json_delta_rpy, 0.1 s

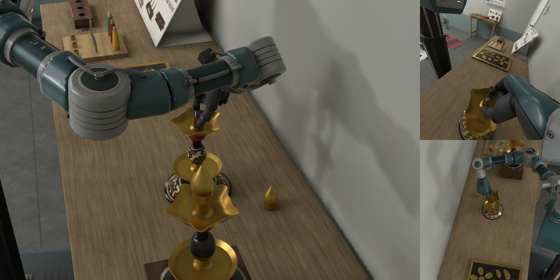R 468 -185 198, -39 -7 -92, -24 97 3, 10, tips 16 29 124, 16 63 126, 7 45 63, -10 43 56, -22 42 51. Base. Camera 402 -1246 888, 7 81 -58, 100 -8 0

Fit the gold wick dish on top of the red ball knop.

{"arm": {"position": {"x": 8.0, "y": -1.6, "z": 12.0}, "rotation": {"roll": 0.2, "pitch": -1.2, "yaw": -1.5}, "grip": 0.19, "thumb": {"thumb_x": 0.0, "thumb_y": -4.8, "thumb_z": 0.0}, "index": {"index_x": 0.5, "index_y": 5.1, "index_z": 0.0}, "middle": {"middle_x": 0.0, "middle_y": 0.0, "middle_z": 2.0}, "ring": {"ring_x": 0.7, "ring_y": -2.3, "ring_z": 2.4}, "little": {"little_x": -0.4, "little_y": -1.0, "little_z": 1.0}}}
